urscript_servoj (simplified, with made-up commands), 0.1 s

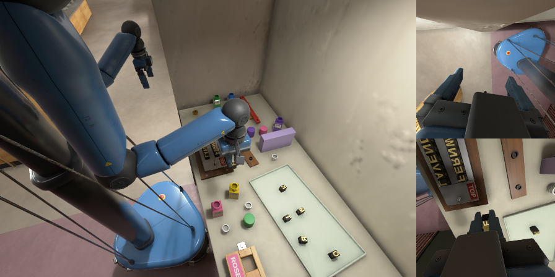R joints 9 -13 115 -1 -103 -79, 350 -262 78, 0 -1 -100, 94 -35 0, 17. L joints 27 -15 130 0 -113 -62, 299 329 143, 1 1 -100, -56 -83 -1, 94. Torso joints 845. Base. Camera 91 -536 629, 34 57 -75, 82 -57 -6
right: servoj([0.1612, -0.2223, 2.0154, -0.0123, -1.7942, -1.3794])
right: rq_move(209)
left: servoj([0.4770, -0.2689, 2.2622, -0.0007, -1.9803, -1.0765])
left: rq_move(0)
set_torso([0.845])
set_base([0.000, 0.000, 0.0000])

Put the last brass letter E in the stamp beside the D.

right: servoj([-0.0728, -0.2389, 2.0274, -0.0016, -1.7903, -1.1428])
right: rq_move(255)
